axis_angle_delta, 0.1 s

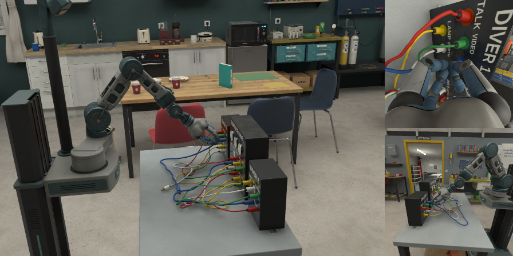R 640 236 133, 76 3 -65, 49 -69 54, 6, tips 0 -15 158, 9 0 159, 0 10 159, -13 0 157. Base. Camera 346 -1525 862, 10 93 -35, 99 -11 -3

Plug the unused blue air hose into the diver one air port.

position: 2.2 -0.5 0.1; rotation: 0.11 -0.17 0.98 3.6; gripper: 0.0; thumb: 0.0 3.3 -2.5; index: -4.9 0.0 -4.7; middle: 0.0 -4.9 -4.8; ring: 4.5 0.0 -4.1
base: 0.0 0.0 0.0
